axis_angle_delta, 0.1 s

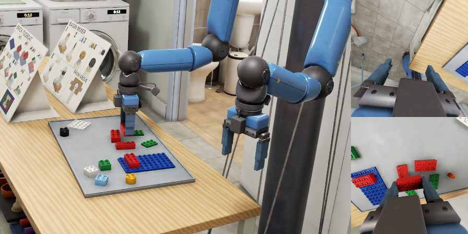R 416 -311 76, 0 -1 -100, -46 -89 1, 63. L 495 230 207, 0 0 -100, 0 -100 0, 94. Base. Camera 1514 973 808, -67 -65 -38, -71 70 7

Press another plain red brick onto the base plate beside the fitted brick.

right position: 2.0 5.4 0.0; rotation: 0.31 -0.04 0.95 1.9; gripper: 5.2
left position: 0.0 0.0 0.0
base: 0.0 0.0 0.0
